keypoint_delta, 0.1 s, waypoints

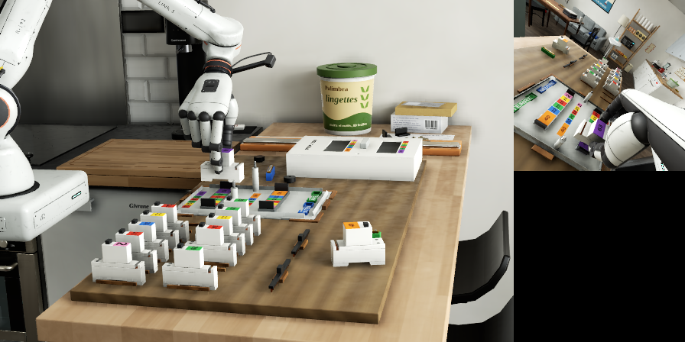R -94 447 1811, 2 100 -1, -27 0 -96, 15, tips 21 41 176, 22 92 178, 9 64 89, -14 61 80, -31 59 72. Base. Camera 544, -1 25 97, 100 4 0

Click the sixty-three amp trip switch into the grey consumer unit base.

R501499500495499486504500515t503523494i504476492m500500500r500500500l501499500 B500500500
